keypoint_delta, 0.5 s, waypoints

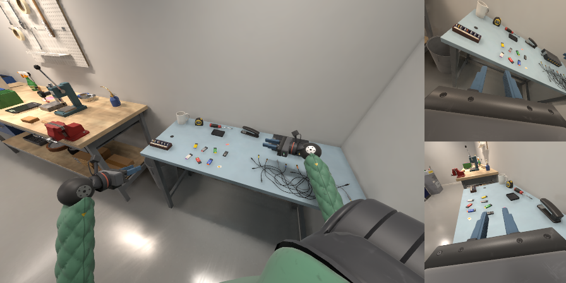R 304 503 618, -80 19 57, 56 -12 82, 31. L -352 494 425, 38 43 82, 92 -24 -30, 36. Camera 682, 0 63 78, 100 0 0

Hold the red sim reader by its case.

R348505611501552366442549383 L670496605435590471427578434
